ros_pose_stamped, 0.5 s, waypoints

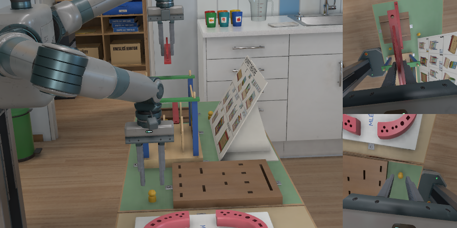R 446 -346 42, 0 0 -100, -100 0 0, 41. L 503 232 282, 1 1 -100, 100 0 1, 23. Base. Camera 501 -1658 660, 0 95 -31, 100 -2 -4
right_pose: {position: {x: 0.4463, y: -0.3464, z: 0.0416}, orientation: {x: -0.706, y: 0.708, z: 0.000, w: 0.001}}
right_gripper: {position: 0.0411}
left_pose: {position: {x: 0.5033, y: 0.2319, z: 0.2819}, orientation: {x: -0.707, y: -0.707, z: -0.006, w: 0.001}}
left_gripper: {position: 0.0230}
base: {forward: 0.0000, left: 0.0000, turn_left: 0.000}

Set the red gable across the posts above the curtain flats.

right_pose: {position: {x: 0.4464, y: -0.3466, z: 0.0415}, orientation: {x: -0.706, y: 0.708, z: 0.000, w: 0.002}}
left_pose: {position: {x: 0.4317, y: 0.0726, z: 0.2592}, orientation: {x: -0.708, y: -0.707, z: -0.002, w: -0.001}}
left_gripper: {position: 0.0001}
base: {forward: -0.0001, left: -0.0001, turn_left: 0.000}
